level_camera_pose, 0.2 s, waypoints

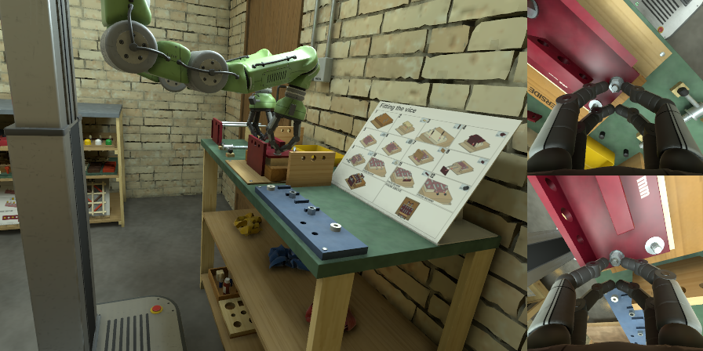R 64 195 961, -20 98 -3, 98 20 1, 16, tips 18 -16 148, 18 16 146, -18 8 144, -18 -8 144. L 12 198 1145, 6 99 -12, -87 11 48, 17, tips 18 15 146, 18 -17 148, -18 -7 144, -18 8 144. Base. Camera 1153, 2 29 96, 100 -8 0
R516549490480598497598520501016t500500500i500500500m500500500r500500500 L503550536506599488413511548017t500500500i500500500m500500500r500500500 B500500500

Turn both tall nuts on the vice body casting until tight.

R519549492491599507560499580023t500496499i500504501m500510502r500490502 L499549536485598490410483460024t500504499i500497499m500490502r500510502 B500499500
